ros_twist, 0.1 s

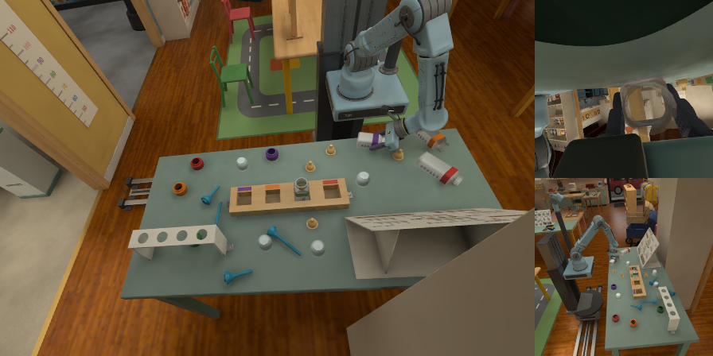R 407 -3 22, -23 -74 -63, 95 -30 0, 47. Base. Camera 1085 -319 806, -56 -10 -82, 1 99 -13

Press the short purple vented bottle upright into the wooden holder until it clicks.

twist: {linear: {x: 0.000, y: 0.000, z: 0.000}, angular: {x: 0.00, y: 0.00, z: 0.00}}
gripper: {position: 0.038}
cmd_vel: {linear: {x: 0.000, y: 0.000}, angular: {z: 0.00}}
